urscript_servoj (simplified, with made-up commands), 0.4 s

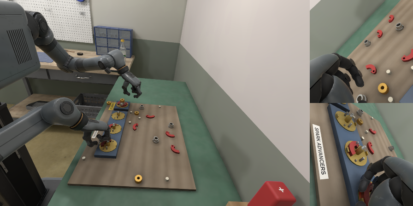R joints 12 48 -63 131 1 -65 37, 396 -55 34, 11 -13 -99, 76 64 0, 7, tips 18 30 107, 25 62 109, 6 44 75, -13 40 67. L joints -1 42 -16 128 30 -73 20, 501 232 107, 0 0 -100, -96 29 0, 12, tips 17 -26 107, 26 -66 109, 6 -44 74, -13 -41 66. Torso joints 744. Base. Camera 558 -513 512, 8 86 -51, 99 -4 10
right: servoj([0.2049, 0.8354, -1.1007, 2.2885, 0.0154, -1.1263, 0.6388])
right: rq_move(237)
right: set_thumb([0.018, 0.030, 0.107])
right: set_index([0.025, 0.062, 0.109])
right: set_middle([0.006, 0.044, 0.075])
right: set_ring([-0.013, 0.040, 0.067])
left: servoj([-0.0113, 0.7301, -0.2756, 2.2331, 0.5242, -1.2722, 0.3431])
left: rq_move(223)
left: set_thumb([0.017, -0.026, 0.107])
left: set_index([0.026, -0.066, 0.109])
left: set_middle([0.006, -0.044, 0.074])
left: set_ring([-0.013, -0.041, 0.066])
set_torso([0.744])
set_base([0.000, 0.000, 0.0000])

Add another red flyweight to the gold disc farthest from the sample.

right: servoj([0.2350, 0.8263, -1.0706, 2.3141, 0.0573, -1.1865, 0.6422])
right: rq_move(213)
right: set_thumb([0.018, 0.024, 0.107])
right: set_index([0.026, 0.068, 0.109])
right: set_middle([0.006, 0.043, 0.074])
left: servoj([-0.0102, 0.7299, -0.2758, 2.2314, 0.5250, -1.2721, 0.3427])
left: rq_move(222)
left: set_thumb([0.017, -0.026, 0.108])
left: set_ring([-0.013, -0.040, 0.066])
set_base([0.000, 0.000, -0.0002])
